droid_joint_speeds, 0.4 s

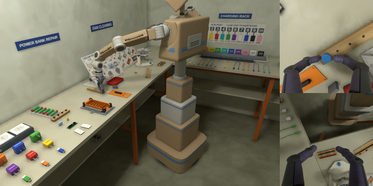R joints 113 43 -116 128 -73 7 83, 310 -278 1048, 0 0 -100, 1 100 0, 52, tips 0 -35 146, 0 34 147. L joints 76 54 -124 40 -50 26 -106, 355 623 867, 1 1 -100, 97 -26 0, 32, tips 0 24 130, 0 -24 131. Torso joints 617. Base. Camera -953 1375 1587, 66 -60 -46, -69 -72 -4

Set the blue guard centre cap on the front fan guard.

[0.00, 0.00, 0.00, 0.00, 0.00, 0.00, 0.00, 0.59, 0.000, 0.000, 0.000, 0.000, 0.000, 0.000, 0.00, 0.00, 0.00, 0.00, 0.00, 0.00, 0.00, 0.82, 0.000, 0.008, 0.000, 0.000, 0.002, 0.000, 0.000, 0.000, 0.000, 0.000]
